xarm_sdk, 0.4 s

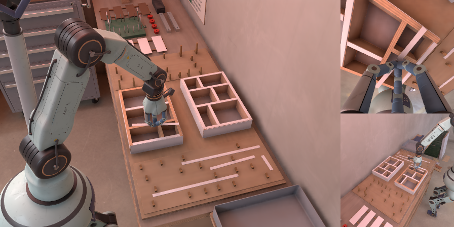R 360 195 106, 0 2 -100, -2 -100 -2, 0, tips 0 -9 147, 6 3 145, -6 6 147. Base. Camera 197 -683 1079, 17 67 -72, 97 -25 0
arm.set_servo_cartesian([359.9, 194.7, 106.2, -178.8, -0.1, -1.3])
arm.set_gripper_position(2)
arm.move_thumb(0.0, -8.8, 146.8)
arm.move_index(6.0, 2.9, 145.4)
arm.move_middle(-6.4, 6.5, 146.5)
base.move(0.0, 0.0, 0.0)

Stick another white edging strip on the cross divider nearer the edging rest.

arm.set_servo_cartesian([350.3, 221.8, 99.1, -179.8, 0.1, -1.3])
arm.set_gripper_position(0)
arm.move_thumb(0.0, -2.9, 143.8)
arm.move_index(1.2, 0.5, 142.9)
arm.move_middle(-1.2, 0.3, 142.8)
base.move(0.0, 0.2, 0.0)
